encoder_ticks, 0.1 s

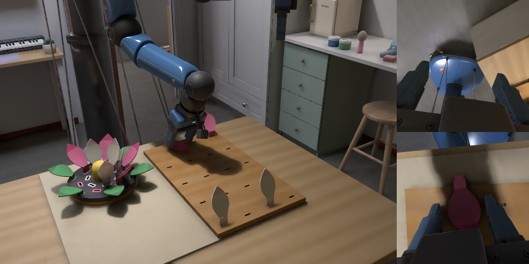R joints 34 2 77 2 -107 -170, 290 -346 43, -37 29 -88, 68 73 -4, 62. L joints -22 32 82 0 -113 21, 571 22 280, 0 0 -100, 0 -100 0, 94. Torso joints 836. Base. Camera 552 -1325 581, -18 87 -45, 98 19 -3
2431,2065,2929,2073,834,112,62,1803,2408,2979,2047,758,2292,94,836,0,0,2048

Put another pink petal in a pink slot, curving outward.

2431,2064,2918,2073,846,112,62,1803,2408,2979,2047,758,2293,94,836,0,0,2048
